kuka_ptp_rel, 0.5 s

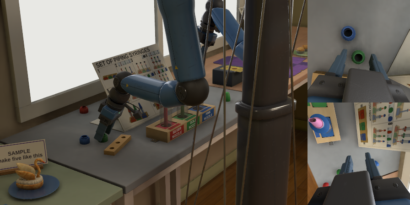R joints 0 3 124 16 -112 -109, 467 -156 1078, 25 26 -93, 84 42 34, 34. L joints 12 -22 111 -12 -66 30, 367 321 889, 34 27 -90, 63 -78 0, 59. Torso joints 817. Base. Camera -1122 954 1554, 82 -47 -33, -50 -86 -3

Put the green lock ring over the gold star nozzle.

L: PTP_REL {A1 -0.09, A2 0.18, A3 -1.36, A4 -0.21, A5 1.09, A6 0.40}
L: GRIP(18.5)
